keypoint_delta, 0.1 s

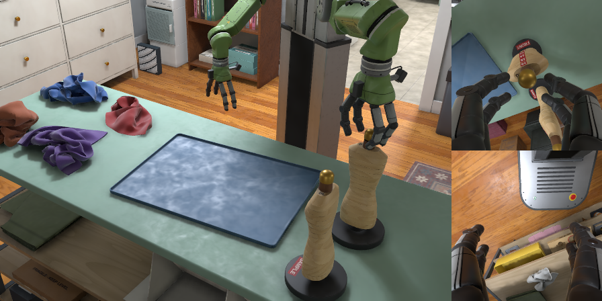R -28 904 1863, 0 100 0, 50 0 -86, 126, tips 18 -74 147, 18 74 147, -18 74 147, -18 -74 147. L 299 565 981, 0 100 1, 49 1 -87, 52, tips 18 34 147, 18 -34 146, -18 -34 146, -18 33 146. Base. Camera 1627, -1 52 85, 100 1 0

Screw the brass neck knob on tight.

R500500500t500500500r500500500 L500497500502499497497499504t500500500i500500500m500500500r500500500 B500500500
